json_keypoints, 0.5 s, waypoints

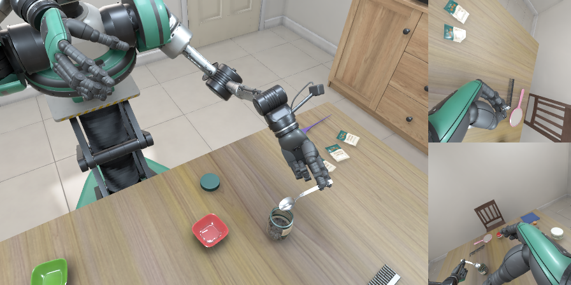R 455 15 449, 44 73 -51, 85 -53 -2, 96, tips 15 -12 123, 21 106 124, 4 106 125, -13 107 122, -28 104 102. L 711 343 180, 94 -29 -16, -5 -59 81, 0, tips 15 -39 124, 24 -49 125, 7 -50 125, -10 -42 56, -22 -42 51. Camera 948 -73 737, -60 35 -72, 50 86 0
{"right": {"points": [402.0, -72.8, 510.3, 406.0, 45.9, 449.8, 504.5, -15.3, 447.4], "thumb": [14.9, -12.0, 123.1], "index": [21.1, 105.6, 124.2], "middle": [3.9, 106.3, 125.3], "ring": [-12.6, 106.7, 121.6], "little": [-28.2, 104.3, 102.2]}, "left": {"points": [597.7, 378.1, 198.7, 710.4, 337.1, 188.0, 711.3, 348.8, 171.9], "thumb": [15.2, -39.3, 124.0], "index": [24.2, -49.2, 125.0], "middle": [6.8, -49.6, 124.5], "ring": [-10.5, -42.2, 56.0], "little": [-22.0, -41.8, 51.2]}}

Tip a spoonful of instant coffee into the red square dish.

{"right": {"points": [402.0, -73.2, 510.3, 406.0, 45.6, 449.8, 504.6, -15.6, 447.5]}, "left": {"points": [598.7, 383.1, 197.8, 712.1, 343.4, 189.0, 713.2, 355.4, 172.7], "thumb": [20.1, -75.3, 104.3], "index": [17.6, -31.2, 115.4], "middle": [4.0, -33.9, 114.6], "ring": [-10.7, -42.4, 55.7], "little": [-21.3, -40.9, 52.0]}}
